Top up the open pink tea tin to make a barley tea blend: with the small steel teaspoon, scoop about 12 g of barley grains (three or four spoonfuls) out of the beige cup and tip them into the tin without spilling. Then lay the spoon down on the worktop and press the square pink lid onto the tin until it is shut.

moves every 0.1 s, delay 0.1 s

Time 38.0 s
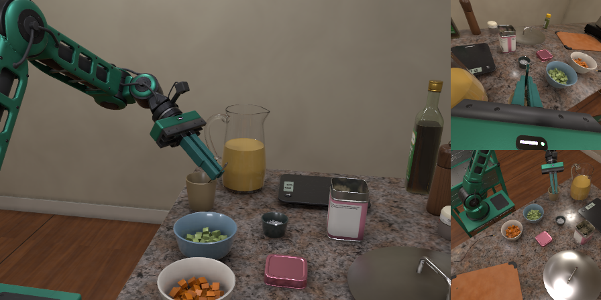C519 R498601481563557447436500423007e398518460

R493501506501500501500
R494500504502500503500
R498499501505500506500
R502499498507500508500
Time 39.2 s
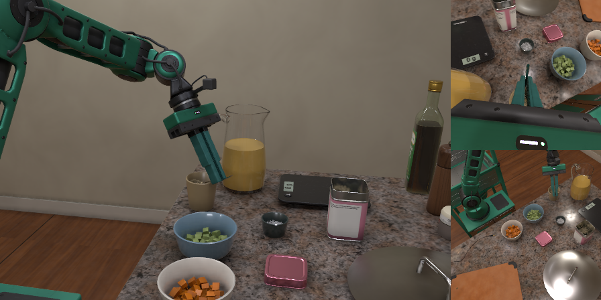C519 R499603480539586467436500423007e408507439

R504500496510500511500
R503501497511500512500
R502500498512500514500
R500500499512500514500
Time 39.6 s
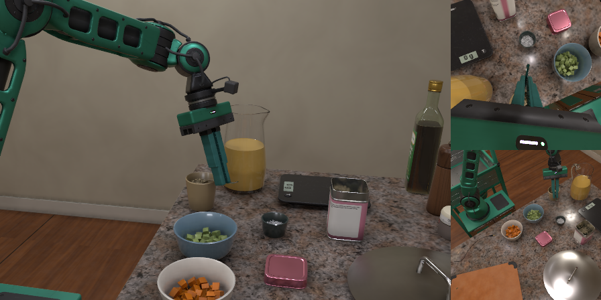C519 R501604479523595480436500423007e414504428

R500501499512500514500
R499502500513500515500
R498502501513500514500
R498500501511500512500
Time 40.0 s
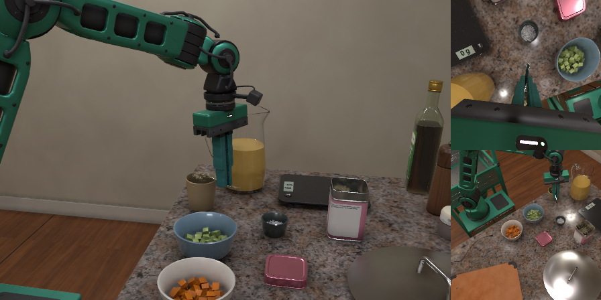C519 R502605478503600497436499423007e422503418

R498500501508500509500
R499500501504500505500
R499500501502500502500
hold
